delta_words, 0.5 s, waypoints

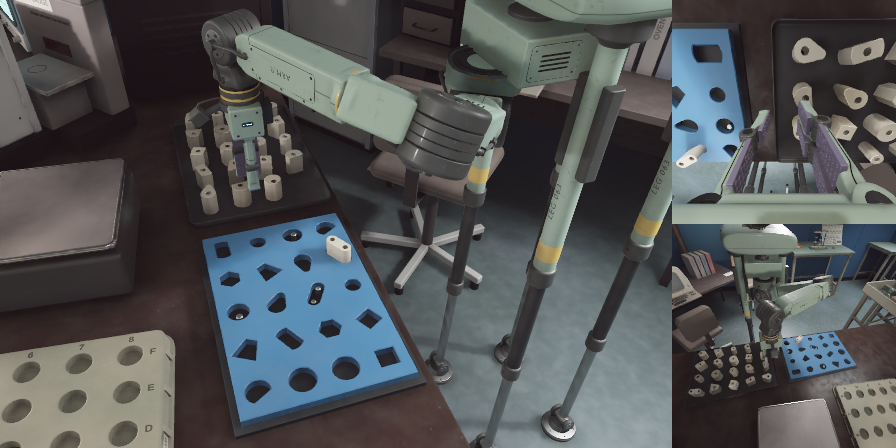R -153 571 832, 1 100 0, -30 0 95, 35. Base. Camera 659, 0 64 77, 100 0 0

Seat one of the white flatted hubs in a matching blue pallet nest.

R left 24 down 15 away 22 ccw 10 tipleft 1 B500500500
